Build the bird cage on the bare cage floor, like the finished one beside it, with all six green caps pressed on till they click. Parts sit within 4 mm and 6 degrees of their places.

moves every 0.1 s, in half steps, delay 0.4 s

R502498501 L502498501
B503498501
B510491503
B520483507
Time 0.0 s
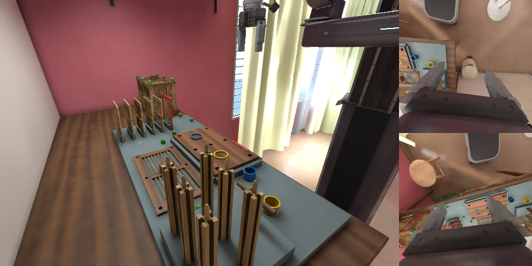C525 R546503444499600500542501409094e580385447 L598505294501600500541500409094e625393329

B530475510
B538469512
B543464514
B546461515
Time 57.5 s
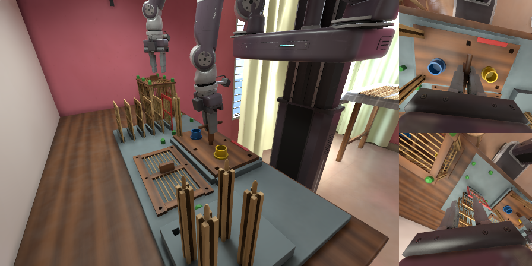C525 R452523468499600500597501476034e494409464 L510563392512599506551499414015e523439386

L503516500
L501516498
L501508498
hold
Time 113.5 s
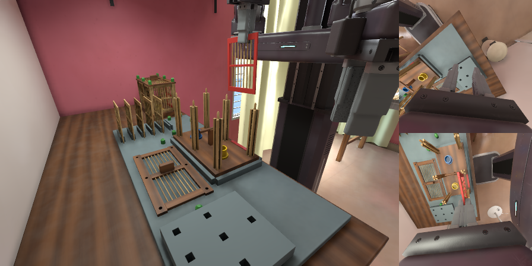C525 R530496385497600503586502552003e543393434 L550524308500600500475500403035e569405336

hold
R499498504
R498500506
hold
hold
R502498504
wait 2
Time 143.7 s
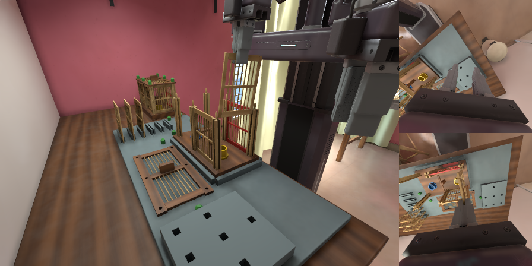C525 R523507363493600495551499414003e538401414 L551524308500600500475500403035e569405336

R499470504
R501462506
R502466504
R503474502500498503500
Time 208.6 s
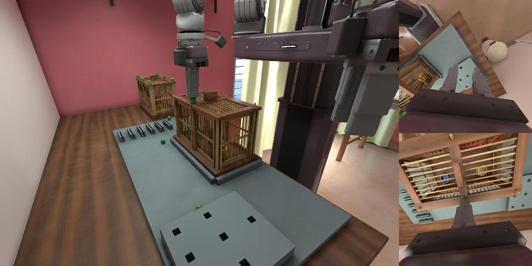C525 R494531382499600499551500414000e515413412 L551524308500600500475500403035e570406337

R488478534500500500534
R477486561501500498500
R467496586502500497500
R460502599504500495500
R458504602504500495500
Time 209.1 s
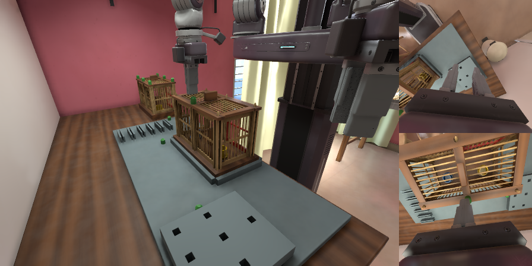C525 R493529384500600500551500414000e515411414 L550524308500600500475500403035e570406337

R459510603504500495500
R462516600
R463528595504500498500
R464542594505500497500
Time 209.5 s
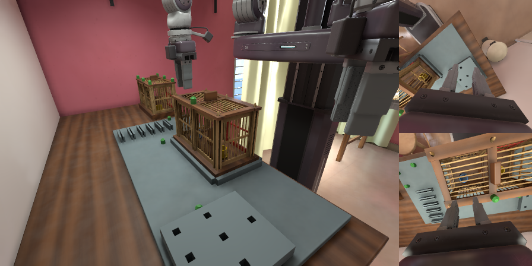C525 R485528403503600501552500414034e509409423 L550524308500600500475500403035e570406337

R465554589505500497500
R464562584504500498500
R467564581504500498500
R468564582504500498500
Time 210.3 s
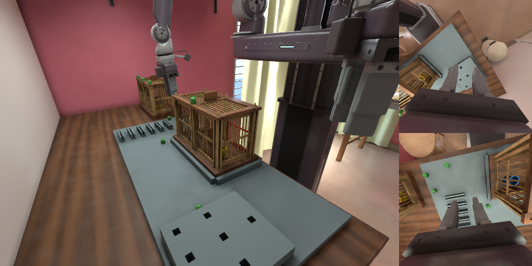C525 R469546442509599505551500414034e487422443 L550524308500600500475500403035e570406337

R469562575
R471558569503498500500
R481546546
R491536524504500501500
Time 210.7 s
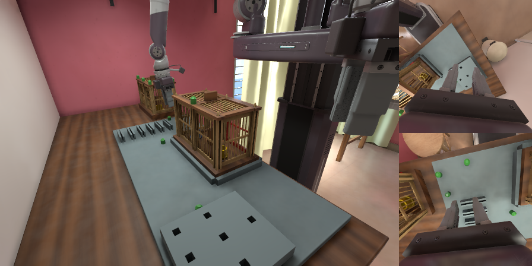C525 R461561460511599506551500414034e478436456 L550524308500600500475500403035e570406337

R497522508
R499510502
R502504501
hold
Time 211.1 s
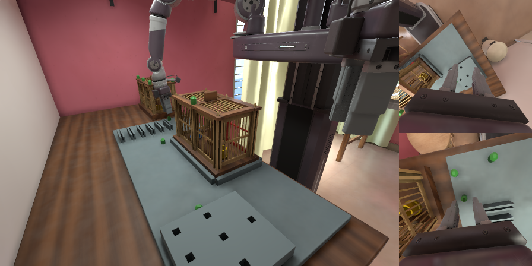C525 R456572472513599507552499414034e473449466 L550524309500600500475500403035e570406337

hold
hold
hold
hold
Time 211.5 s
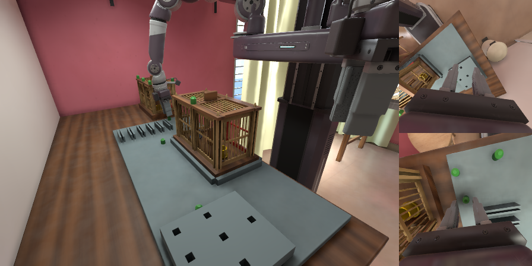C525 R456575473513599509552501414034e473453466 L550524308500600500475500403035e570406337

hold
R501498498
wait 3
R504510501499500502500
R507520501
R506524502
R504522501
R503514500
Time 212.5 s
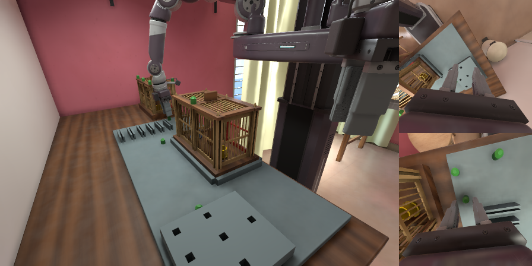C525 R456575473513599509552501414034e473453466 L550524308500600500475500403035e570406337

R504508501
hold
hold
R500498500500500500466
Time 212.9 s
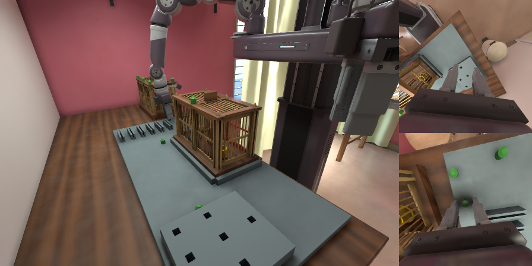C525 R456580473512599508552501414034e472457466 L550524308500600500475500403035e570406337

hold
hold
hold
hold
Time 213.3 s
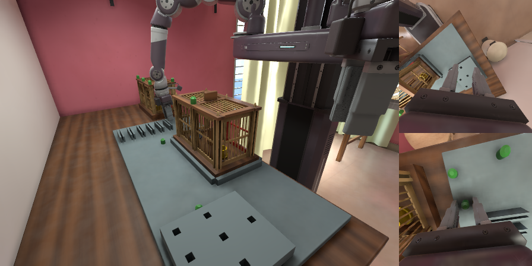C525 R457582473512599508552501414034e472459466 L550524308500600500475500403035e570406337

hold
R503484500
R504468498
R508456483
R513446464
R519438447
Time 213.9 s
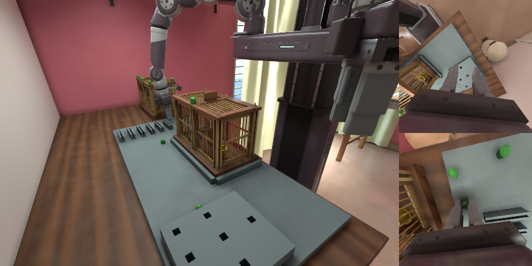C525 R457582473512599508552501414017e472459466 L550524308500600500475500403035e570406337

R525436433
R527436427
R528434426
R528434426e522438446 Le502500501
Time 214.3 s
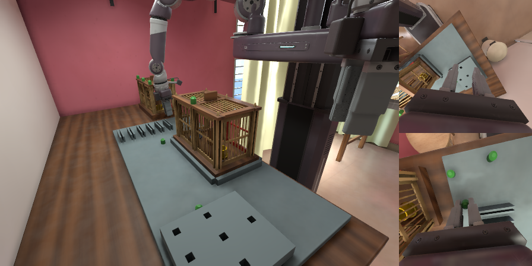C525 R457574470512599508552501414017e473450463 L550524309500600500475500403035e570406337

R526436426
R526436426
R526434426
R528436426
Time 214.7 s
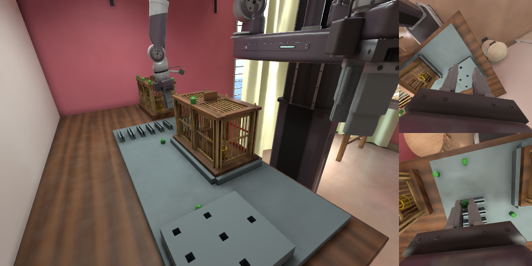C525 R463559453511599509552502414017e478436451 L550524308500600500475500403035e570406337

R528436426
R527436424
R525442423
R526454426
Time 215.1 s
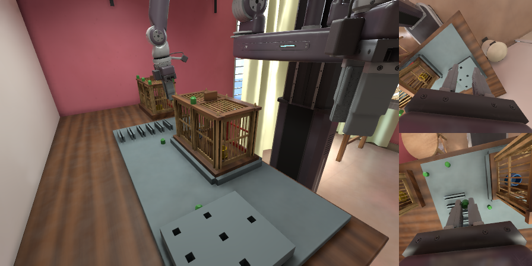C525 R468546439511599509552501414017e486423440 L550524308500600500475500403035e570406337

R523470432
R516494454
R507510478
R502514494
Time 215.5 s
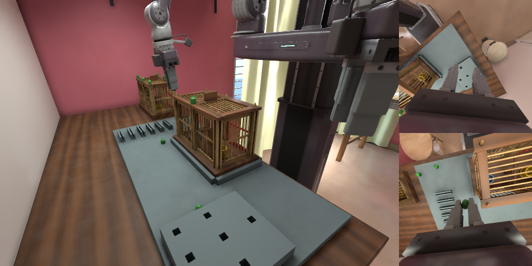C525 R474531420512599509552501414017e497413431 L550524308500600500475500403035e570406337

R500508500
R500504503
hold
hold
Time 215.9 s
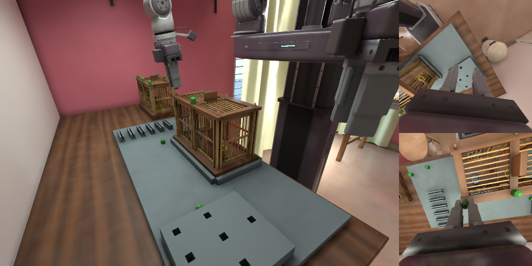C525 R478529410512599508552501414017e500412426 L551524308500600500475500403035e570406337

hold
hold
hold
hold
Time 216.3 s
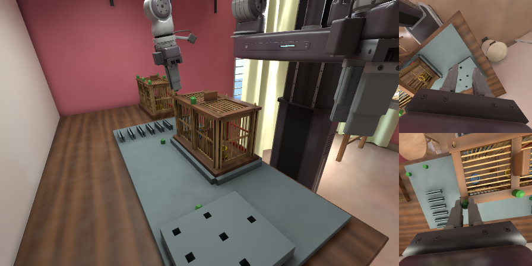C525 R478530409512599508552500414017e500413425 L550524308500600500475500403035e570406337

R502498504
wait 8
R500502503
R499506502
R500508500
R502510501
R502512501
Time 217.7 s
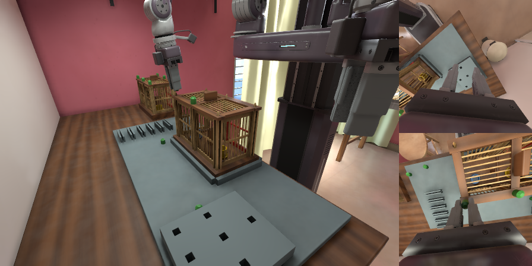C525 R478530410512599508552500414017e500413426 L550524308500600500475500403035e570406337

R500512503
hold
hold
hold
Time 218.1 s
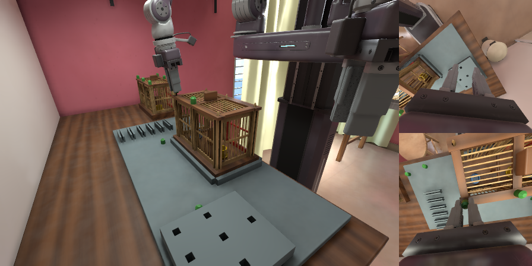C525 R478532409512599508552500414017e499415425 L550524308500600500475500403035e570406337

R503498502498500499510
R502498501498500499509
hold
hold
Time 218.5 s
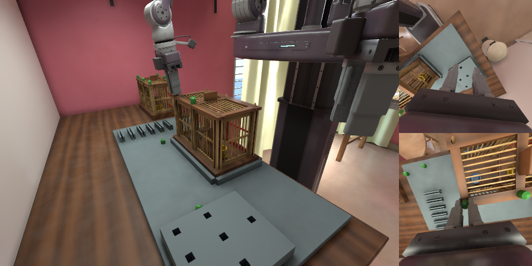C525 R477534410512599508552500414017e498416425 L550524308500600500475500403035e570406337

R503496502500500503500
R503488502499500504500
R502482501495500509500
R499482502490500515500
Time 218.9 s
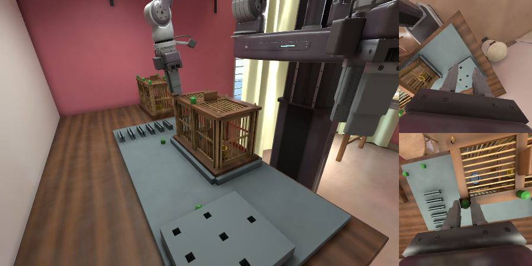C525 R478534410513599507552500414026e498416425 L550524308500600500475500403035e570406337

R500486503489500517500
R502490504492500514500
R503494502495500509500
R502496501498500503500
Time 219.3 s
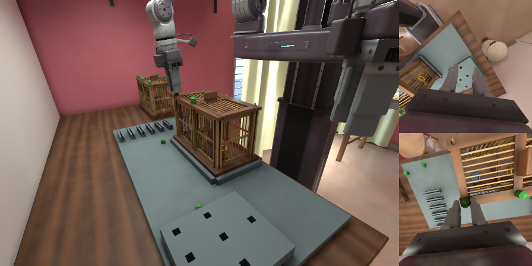C525 R478532409509599506552500414026e500414426 L550524308500600500475500403035e570406337

hold
hold
R502498501500500500474
hold
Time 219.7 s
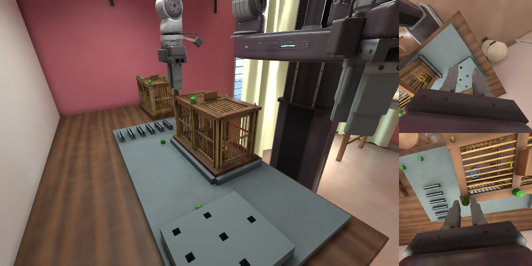C525 R478530410499600500552500414026e503410428 L551524308500600500475500403035e570406337

hold
hold
R500502503
R500506503
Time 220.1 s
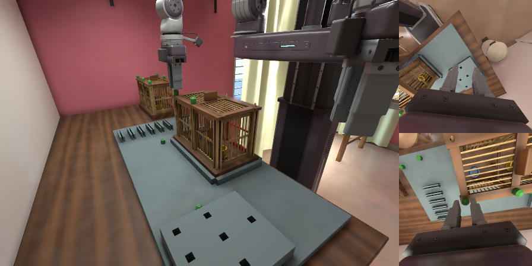C525 R478530409499600499552500414012e503410428 L550524308500600500475500403035e570406337

R500506503
hold
hold
R502506501
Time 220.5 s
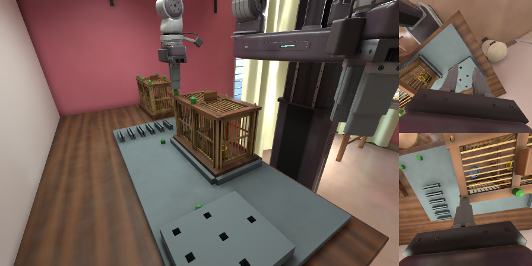C525 R478530410499600499552500414000e503410428 L550524308500600500475500403035e570406337

R502512501
R502514504
R502518504
R502518504
hold
R502520504
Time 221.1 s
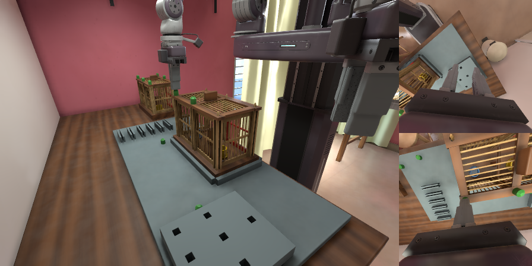C525 R478530409499600499552500414000e503410427 L551524308500600500475500403035e570406337

hold
hold
R503504505
R503490505501498498500
R499482502501492498500
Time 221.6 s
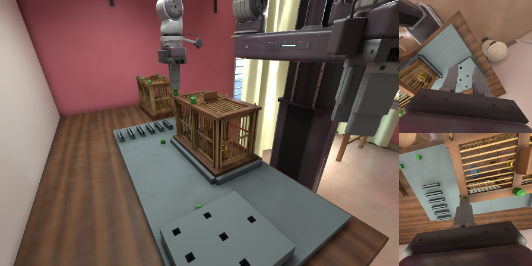C525 R477531409498600499552500414000e503411427 L551524308500600500475500403035e570406337

R499480502498484499534
R496488502498476499500
R493494502500468497500
R490498503500464497500
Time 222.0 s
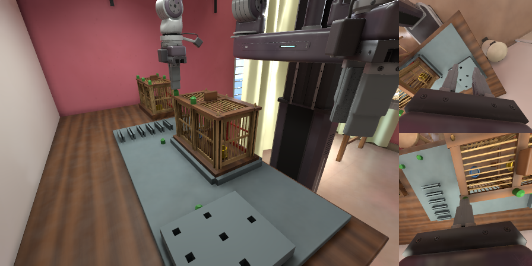C525 R477530409499600500553500415000e503410428 L550524308500600500475500403035e570406337

R490500503498464499500
R492500501498464499500
R492498501498464499500
R493498502498464499500
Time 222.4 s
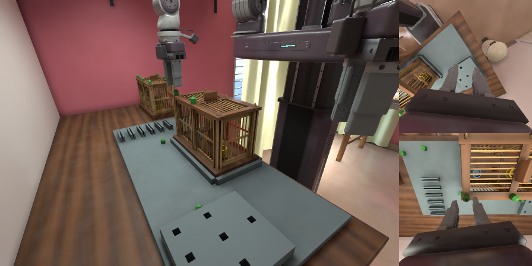C525 R476527409501600499569499427034e503409429 L551524308500600500475500403035e570406337

R493500502497466498500
R492500501497466498500
R492500501498464499500
R492498501498464499500
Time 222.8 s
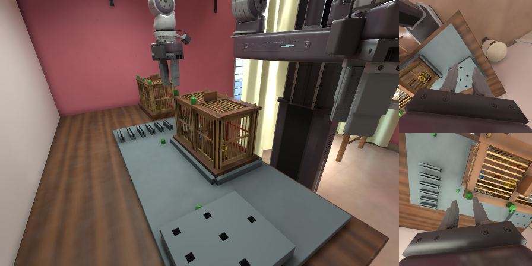C525 R474527409502600499586498449034e502409429 L550524308500600500475500403035e570406337

R492498501497464498500
R493500502497464498500
R490500503497464500500
R490500503497464500500
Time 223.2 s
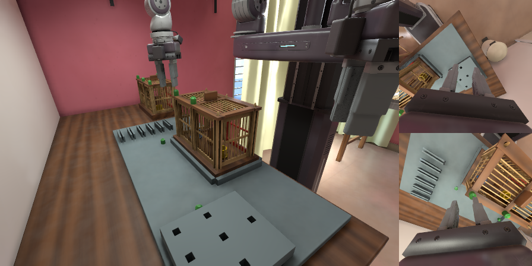C525 R472528409504600498597495474034e500411430 L550524308500600500475500403035e570406337

R492500501497466498500
R492500501497464498500
R492500501496464499500
R493500502496466499500
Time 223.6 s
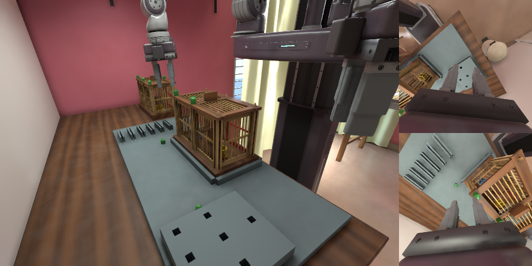C525 R470528409506600498600494502034e499412430 L550524308500600500475500403035e570406337

R492500501496466499500
R492502501496464499500
R492504501496464499500
R492508501496464499500
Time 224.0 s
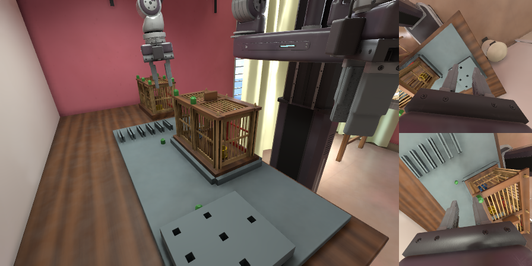C525 R468528409508600498596493526034e497413430 L550524308500600500475500403035e570406337

R493514502496464499500
R493522502496464499500
R493532502496466499500
R492542501494466501500
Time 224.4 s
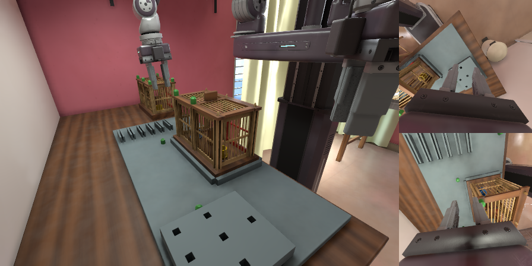C525 R466529409510599497586493551034e495415431 L550524308500600500475500403035e570406337

R492552501493464499500
R492562501494464498500
R490570503496466499500
R493580502494466501500
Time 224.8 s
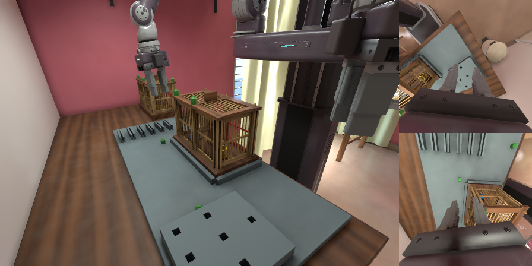C525 R464535409512599497566494575034e492420430 L550524308500600500475500403035e570406337

R493590502494468501500
R494596501494474501500
R497592500494480501500
R499570502496488502500
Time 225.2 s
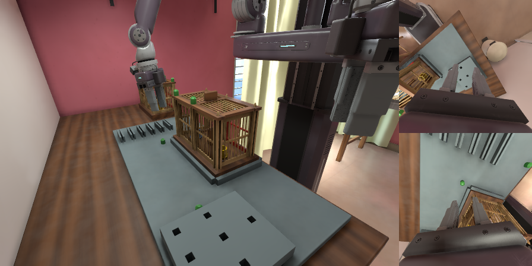C525 R461550409514599497544496590034e486431428 L550524308500600500475500403035e570406337

R499544502498494503500
R499524502
R502512501
R502504501500500500500
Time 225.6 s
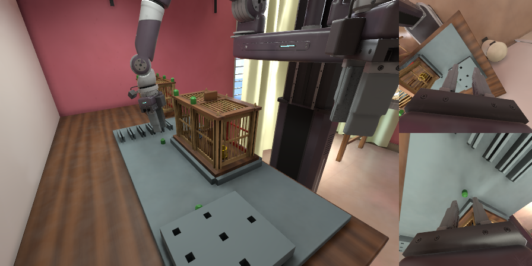C525 R460570409516599496526499597034e481450426 L550524308500600500475500403035e570406337

hold
hold
hold
hold
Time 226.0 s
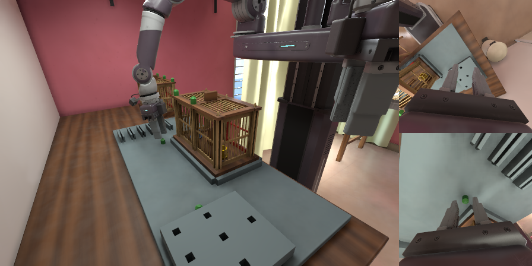C525 R460575409515599496524500597034e480456426 L550524308500600500475500403035e570406337

R504510501499500502500
R506522499
R506524499
R504522501
R504516501
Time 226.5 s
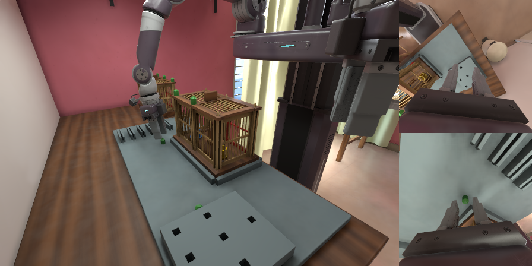C525 R460575409515599496524500597034e480456426 L550524308500600500475500403035e570406337

R503508500
R502502501
hold
R502498501500500500466
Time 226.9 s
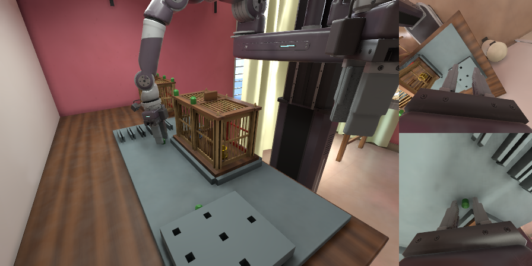C525 R461580409515599496524500597034e480461425 L550524308500600500475500403035e570406337

hold
hold
hold
hold
